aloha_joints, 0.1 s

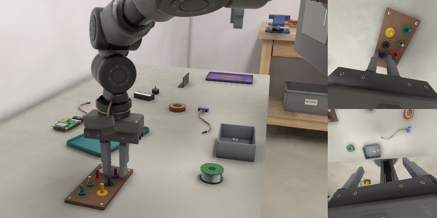R joints 128 3 -86 125 -70 33 -141, 317 -12 311, 0 0 -100, 0 -100 0, 110. L joints 95 29 -119 89 -64 5 54, 559 263 26, 0 0 -100, 99 -10 0, 24. Torso joints 713. Camera 391 913 393, 10 -94 -33, -99 -12 2
[1.654, 0.504, -2.070, 1.547, -1.116, 0.080, 0.940, 0.22, 2.228, 0.060, -1.501, 2.190, -1.230, 0.583, -2.455, 1.00, 0.713]

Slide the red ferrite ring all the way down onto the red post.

[1.629, 0.501, -2.070, 1.532, -1.103, 0.063, 0.930, 0.22, 2.217, 0.056, -1.507, 2.198, -1.227, 0.566, -2.447, 1.00, 0.720]
